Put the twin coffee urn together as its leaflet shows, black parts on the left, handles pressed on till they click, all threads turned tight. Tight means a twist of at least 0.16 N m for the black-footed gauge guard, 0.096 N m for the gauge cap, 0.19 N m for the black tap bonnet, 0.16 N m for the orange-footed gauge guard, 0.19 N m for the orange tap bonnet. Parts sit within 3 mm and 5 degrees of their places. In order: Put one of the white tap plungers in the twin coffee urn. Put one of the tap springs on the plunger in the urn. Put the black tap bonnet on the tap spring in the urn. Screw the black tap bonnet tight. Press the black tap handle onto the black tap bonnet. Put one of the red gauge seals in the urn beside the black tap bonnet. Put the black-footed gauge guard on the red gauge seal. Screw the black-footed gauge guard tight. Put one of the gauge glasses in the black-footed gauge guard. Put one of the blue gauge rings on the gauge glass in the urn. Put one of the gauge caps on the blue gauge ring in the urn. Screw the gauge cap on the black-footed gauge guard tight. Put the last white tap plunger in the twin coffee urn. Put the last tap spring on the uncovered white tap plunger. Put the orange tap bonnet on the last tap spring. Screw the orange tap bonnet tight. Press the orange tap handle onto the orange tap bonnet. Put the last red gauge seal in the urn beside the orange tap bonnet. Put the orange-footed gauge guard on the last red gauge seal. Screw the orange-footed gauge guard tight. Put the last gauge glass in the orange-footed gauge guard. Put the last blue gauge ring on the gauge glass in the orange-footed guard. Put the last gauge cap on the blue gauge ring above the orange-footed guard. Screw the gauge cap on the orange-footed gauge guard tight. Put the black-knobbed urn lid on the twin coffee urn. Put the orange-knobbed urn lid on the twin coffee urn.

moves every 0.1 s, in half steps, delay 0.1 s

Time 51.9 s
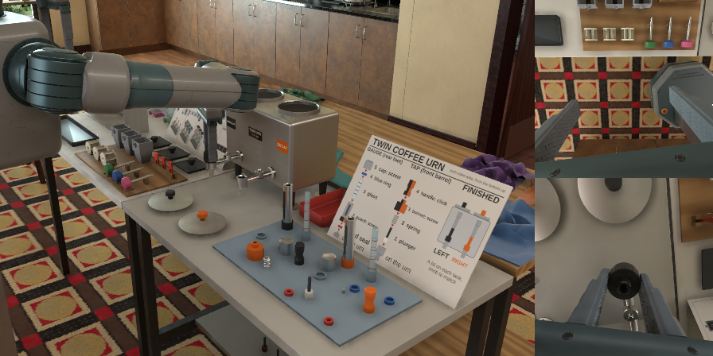C524 R457671664500600500487500599042e482594582 L337595702500600500571500430128e259558688

R498496496501622502500
R498496496501576502500
R498496496500510500510
R498496496500442500500
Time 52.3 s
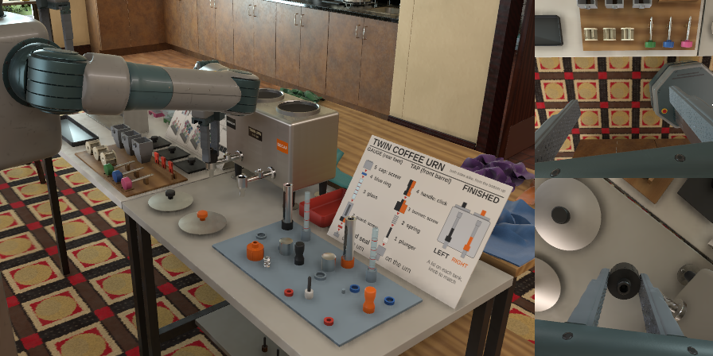C524 R457671663499600500548500588042e482595582 L338595702500600500571500430128e259558688

R498496496503394501500
R501498497503368501500
R501500497501360502500
R501498497500358500500
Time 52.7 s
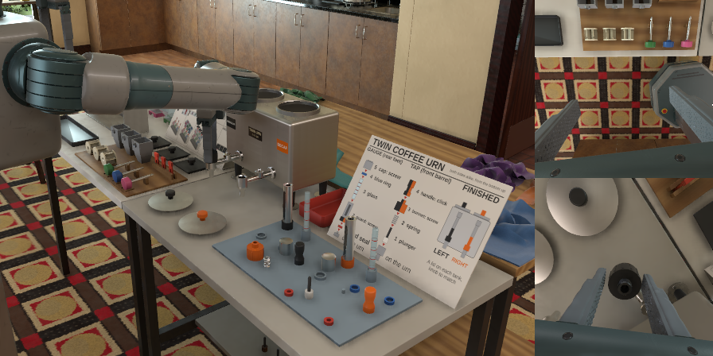C524 R457671663499600500502500600052e483594582 L337595702500600500571500430128e259558688

R499498498500358500500
R498496496502356499500
R498498496502356499500
R500498496502356499500
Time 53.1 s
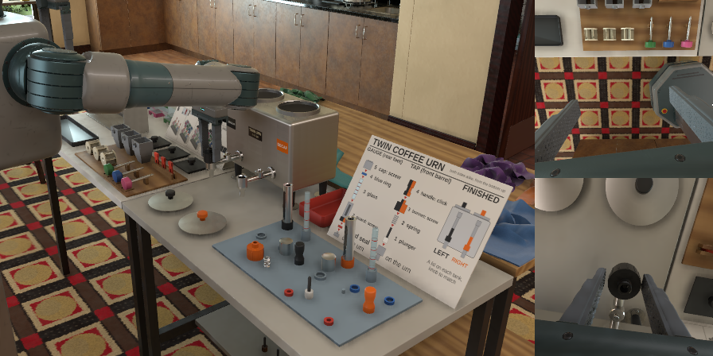C524 R457671663500600499421500562052e483591583 L337595702500600500571500430128e259558688

R501498497500358500500
R501498497500358500500
R501498497500356500500
R499498498500356500500
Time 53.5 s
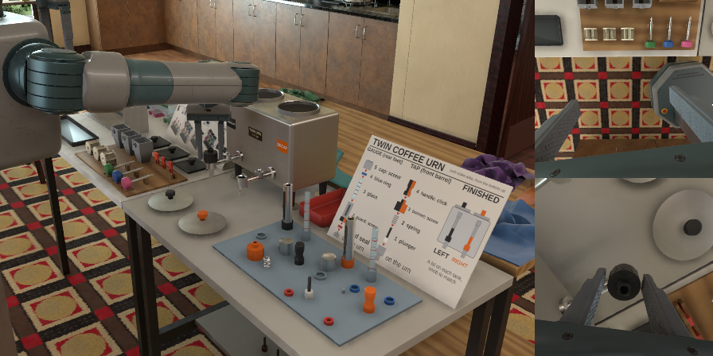C524 R457671663500600499400500494052e483590583 L337595702500600500571500430128e259558688

R499498498500356500500
R499498498500358500500
R501498497500358500500
R501496497500356500500
